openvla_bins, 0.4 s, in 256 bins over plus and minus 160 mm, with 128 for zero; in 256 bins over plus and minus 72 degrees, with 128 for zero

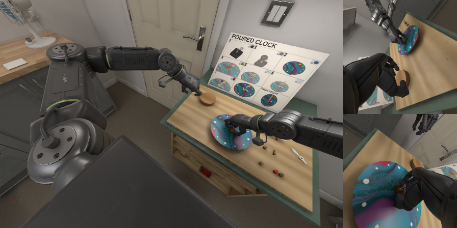R 272 74 521, 0 59 81, -53 -68 50, 11, tips 11 23 90, 14 55 91, 6 38 52, -9 36 47, -18 35 42. L 96 -95 545, 19 35 92, -89 -32 31, 18, tips 14 -18 90, 14 -61 91, 5 -37 62, -8 -34 55, -18 -33 50. Base. Camera 503, 0 -59 -80

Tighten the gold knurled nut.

128 128 128 128 128 128 40 121 113 135 125 143 136 128 128 128 128 128 128 128 128 128 128 128 128 128 128 128 57 128 128 128 128 128 128 128 128 128 128 128 128 128 128 128 128 128 128
